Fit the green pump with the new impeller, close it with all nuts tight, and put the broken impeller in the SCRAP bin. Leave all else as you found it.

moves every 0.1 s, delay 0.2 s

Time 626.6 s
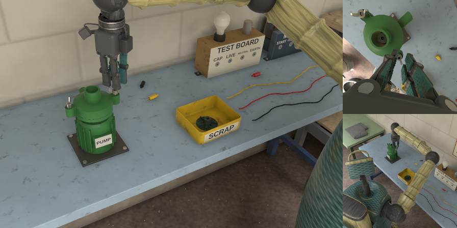C538 R468632455500600500532500595020e571590516

R500511500500477500500e496513503
R500512499500490500500
hold
hold
R500500500
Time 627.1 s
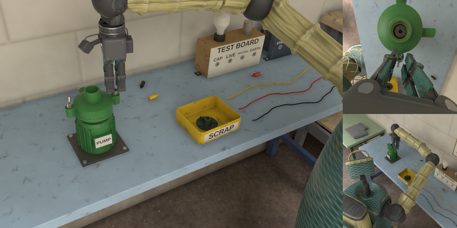C538 R468636455500600500472500596020e569597518

hold
hold
R500500499500500500480
R499500498500504500500
R499500498500522500500e500496498
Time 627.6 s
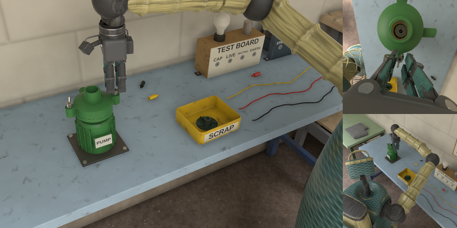C538 R468636455500600500472500596020e569597518

R499499499500541500500
R499499499500549500500e504486497
R500499500500552500500e504487497
R500499500500552500500
R500499500500552500500e504484495
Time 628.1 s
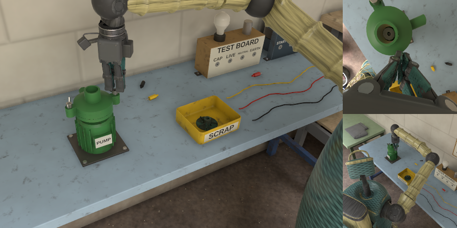C538 R468636454500600500522500598003e570593517

R500499500500551500500e503487496
R500499500500551500500
R500499501500551500500e504484494
R500499501500552500500
R500499501500553500500e505483493
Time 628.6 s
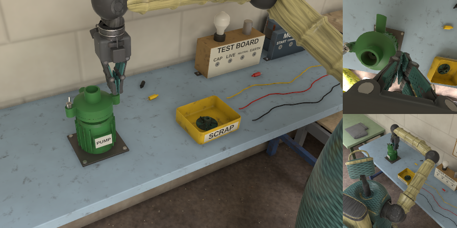C538 R468636454500600500593500536003e573585515

R501499501500554500500
R501499501499554500500e505482492
R501499501499554500500
R501499501499554500500e506481490
R502499500500554500500
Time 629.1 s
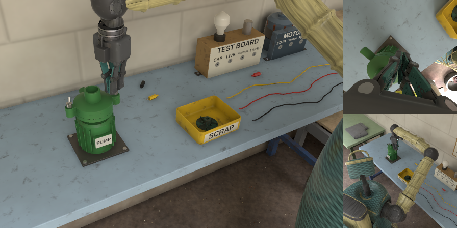C538 R468637454500600500580500441003e575576511

R502499500500554500500e506480488
R502499500500554500500
R502499500500554500500e506478485
R502499499500555500500
R502499499500556500500e506477480
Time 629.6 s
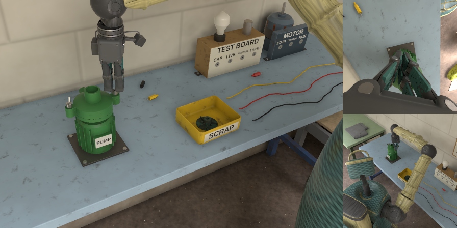C538 R467637455500600500491500400003e577565503

R502499499500556500500
R502499499500556500500e505477476
R502499498500556499500
R501499498500557499500e503478471
R501499498500558500500
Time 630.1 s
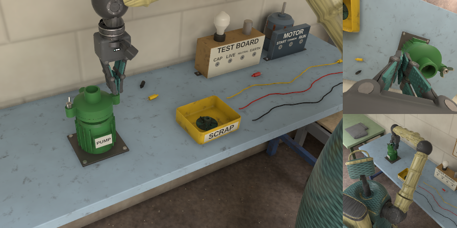C538 R468637455499600500409499459003e580553493

R501499498499559500500e503479466
R501499498500559500500e502481464
R500500498499559500500
R500500498499558500500e500484459
R500499498500541500500
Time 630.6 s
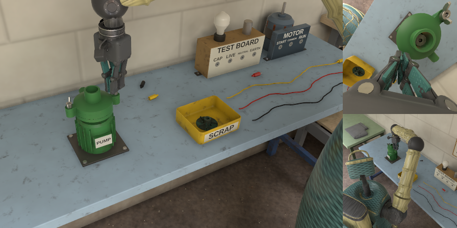C538 R468637455500600500423500563003e581541475

R500499498500517500514
hold
R500500499500500500500
hold
R500500500
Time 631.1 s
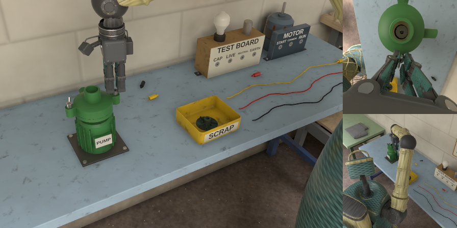C538 R468636455500600500472500596020e581537463

R500494500500493500500e501498497
R500487500500484500500e503496496
R500488499501470500500e503501511
R500496500501454500500e501509529
R500501502500446500500e500514537
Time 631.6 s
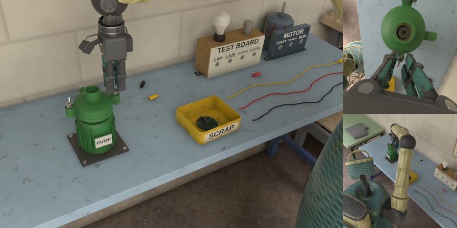C538 R468634455500600500461500592020e582536461

R500500501500444500500
R500499499500443500500e498519536
R500500499500443500500
R500501501500444500500e497522534
R501500500500443500500
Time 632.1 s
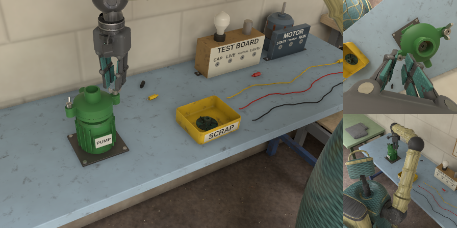C538 R468632455500600500402500518020e582543479

R500500500500443500500e495523528
R500500500500444500500
R500501501501444500500e494523523
R500500500501445500500
R500500500500446499500e494523519
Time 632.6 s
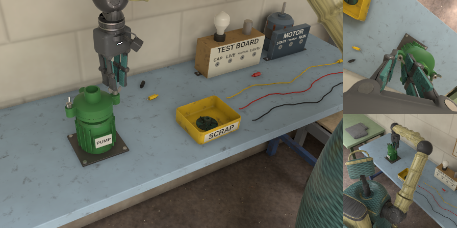C538 R468633455500600500437499422020e581554495

R500500499500446500500
R500501500500446500500e494522516
R501500500501446500500
R500501500500446500500e494521513
R500500499500446500500e493523513
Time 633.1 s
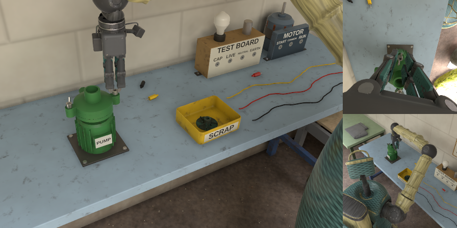C538 R468633455500600500535500406020e578567506

R500500500500446500500
R500500500501448500500e494518509
R500500499501449500500
R500501500500448500500e494518507
R500500500500448500500
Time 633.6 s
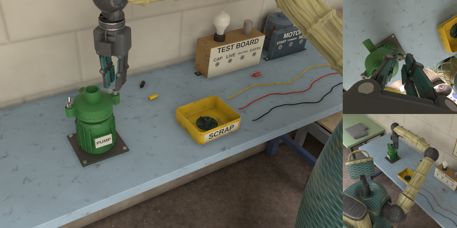C538 R468633455500600500598500481020e575577512

R500500500500449500500e495517506
R500499499500449500500e494517505
R500501500501448500500e494517505
R500500500501448500500
R500500500500448500500e495514503
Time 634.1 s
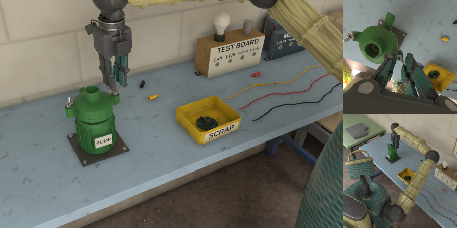C538 R468633455500600500570500571020e572587515

R500500499500449500500e495516503
R500504501501456500500
R500509500500472500500
R500512499500486500500e497511503
R500508500
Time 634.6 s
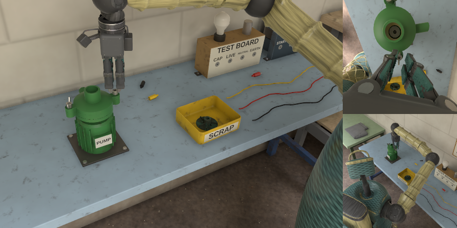C538 R468633455500600500484500599020e570594517

R500502500
hold
hold
hold
hold
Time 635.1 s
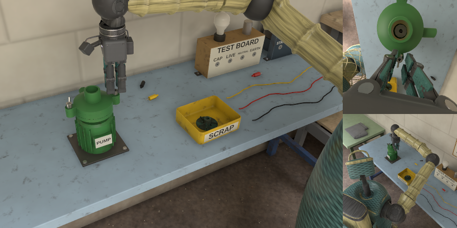C538 R468637455500600500471500596020e570597518

hold
R499500500
hold
hold
R500500498500500500480
R500500498500503500500
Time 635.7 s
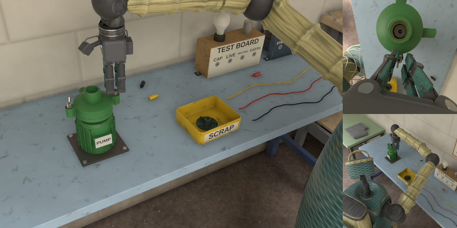C538 R468637455500600500472500596020e569597518

R500499498500522500500e500495498
R500499500500541500500
R500499500500549500500e504487497
R500499500500551500500
R500499500500552500500e504486496
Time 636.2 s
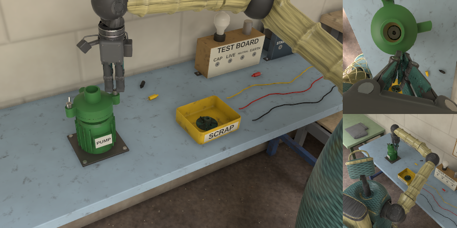C538 R468637454500600500503500600003e570594517

R500499500500552500500
R500499500500551500500e505485496
R500499500500551500500
R500499500500552500500e504484494
R500499500500553500500
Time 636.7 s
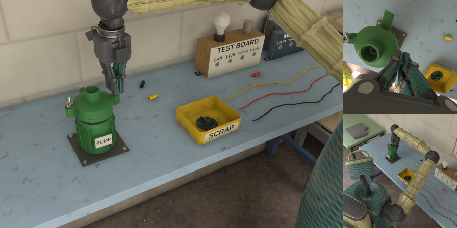C538 R468637454500600500584500554003e572587515

R500499500499553500500e505483493
R500499500499553500500e505484493
R500499500499553500500e505483492
R501499500499553500500
R501499500499554501500e506481491
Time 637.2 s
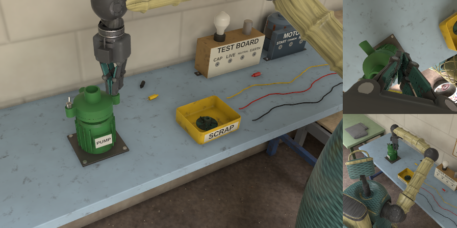C538 R468637455500600500591500458003e574577511

R501499500500554501500
R501499500500554500500e506480487
R501499500500554500500
R501499500500554501500e506479485
R501499500500555500500
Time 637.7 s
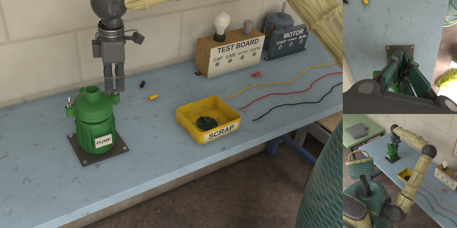C538 R468637455500600500512500401003e577567505

R501499500500556500500e506477480
R501499499500557500500
R501499499500556500500e505477475
R501499499500556500500
R501499499500557499500e503478471
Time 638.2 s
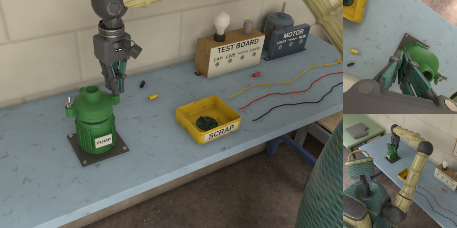C538 R468637455500600499419499441003e580554494

R500499499500558499500
R500499499500558499500e502480466
R500499499500559500500
R501499499500559500500e502482461
R500499499500558500500
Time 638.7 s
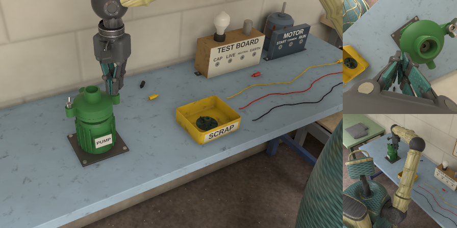C538 R468637455500600500410500544003e581543478

R500499499500541500500e500490471
R500499499501517500514
hold
R500499499500500500500
hold
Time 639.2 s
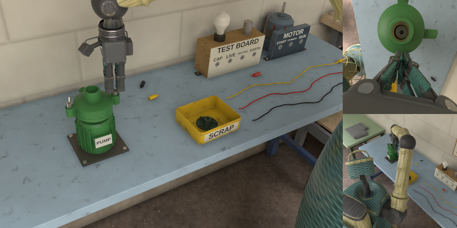C538 R468637455500600500472500596009e581536462

hold
R501495500500493500500e501498496
R501488500500484500500e503496495
R500488500500470500500e503501510
R500495500500454500500e501509529
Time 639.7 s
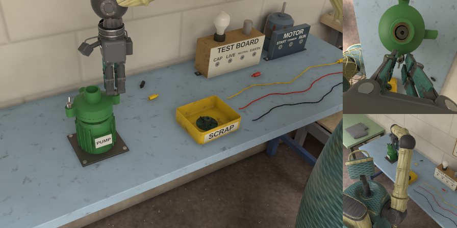C538 R468636455500600500468500595020e581536461

R500501502500446500500e500514538
R500501501500443500500e499516539
R500499499500443500500e498518537
R500500500501443500500
R500501501500444500500e497521533
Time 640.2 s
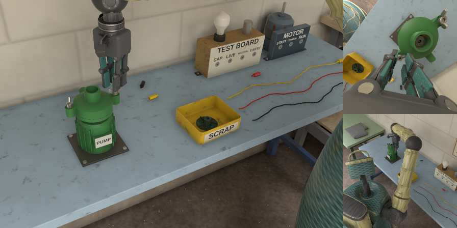C538 R468633455500600500408500539020e582541475

R501500500500444500500
R500500500500444500500e496523529
R500500499500443500500
R500500500500443500500e495524525
R500500500501443500500
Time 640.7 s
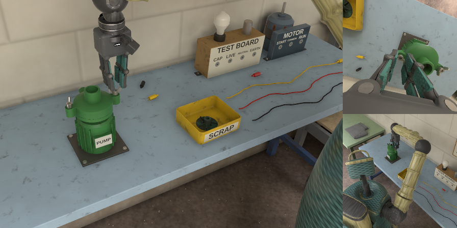C538 R468633455500600500422500437020e581552492

R500500501501444500500e494523520
R500501499500445500500
R500501500500446500500e494522517
R500500500500446500500
R500500500500446500500e494521513
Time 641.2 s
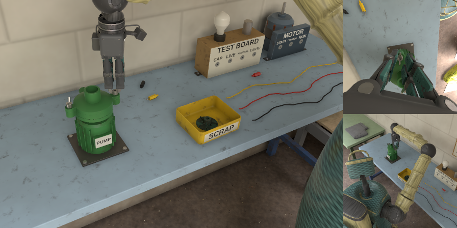C538 R468633455500600500518500402020e578564504

R500500500501447500500e494522512
R500500500501447500500
R500500499500447500500e494518509
R500500499500448500500
R500501500500449500500e495518508
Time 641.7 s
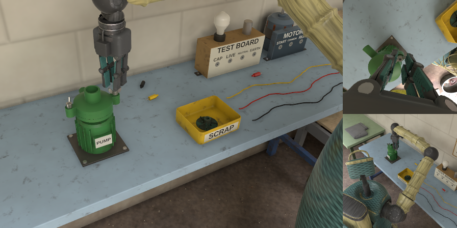C538 R468633455500600500593500464020e576575510

R501500500501448500500e494519507
R500500500501448500500
R500500500500449500500e495516505
R500500500500449500500
R500501500500448500500e495515504
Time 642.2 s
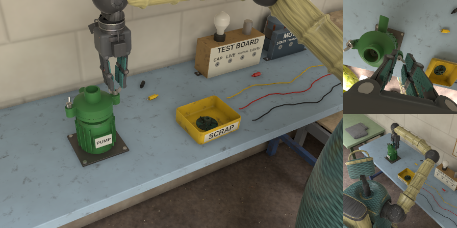C538 R468633455500600500581500558020e573584515

R500500499501448500500e495516504
R500500500501449500500
R500504500500457500500e496513503
R500510500500473500500e496514504
R500513500500488500500e498510503
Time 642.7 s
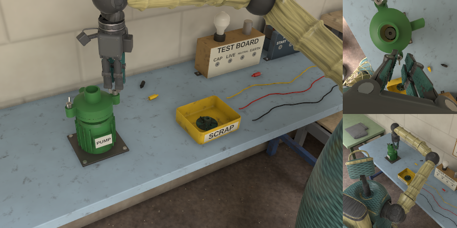C538 R468633455500600500497500600020e571592517

R500507500500496500500e499504501
hold
hold
hold
R500499498500501500480
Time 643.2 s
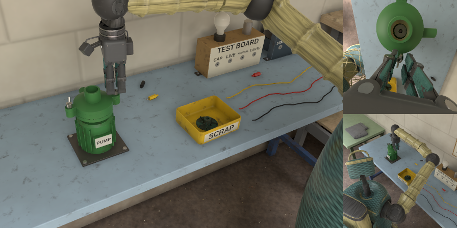C538 R468637455500600500471500596020e570597518

R500499497500504500500
R500500498500522500500e500495498
R500500499500542500500
R500500500500550500500e503486496
R500500500500552500500e503488497
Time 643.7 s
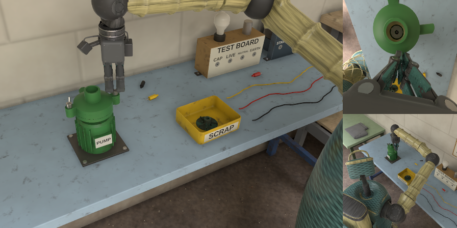C538 R468637454500600500494500600003e570595518

R500500500500552500500
R500500500500552500500e504485495
R500500500500552500500
R500500500500552500500e505485495
R500500500500552500500
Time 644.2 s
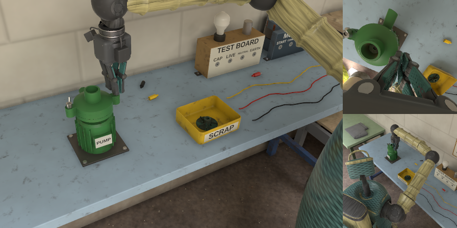C538 R468637454500600500580500560003e572587516

R500500500499552500500e504484494
R500500500499552500500e504485494
R500500500499552500500
R501500500499552500500e505483492
R501500500499553500500
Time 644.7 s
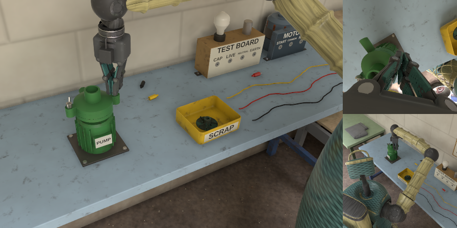C538 R468637454500600500594500466003e574578512

R501500500499553500500e506482490
R501500500500554500500e506482489
R501500500500555500500
R501500500500554501500e506478485
R501500500500554501500
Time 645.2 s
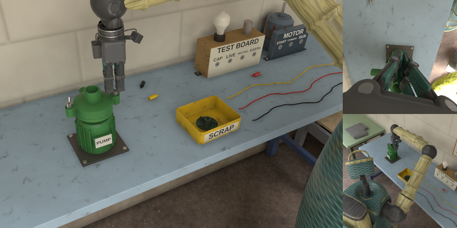C538 R468637455501600500521500402003e576568506

R501500500500555500500e506478482
R501500499500556500500e505478480
R501500499500557500500e505477477
R501500499500557500500
R501500499500557499500e504478471
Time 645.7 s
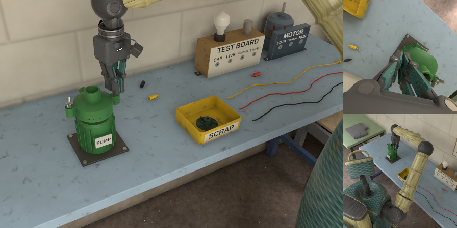C538 R468637455500600499425500434003e579556496

R501500499500557499500e503480470
R501500499500557499500e502480468
R501500499500557500500
R500500499500548500500e501484469
R500500499500533500500
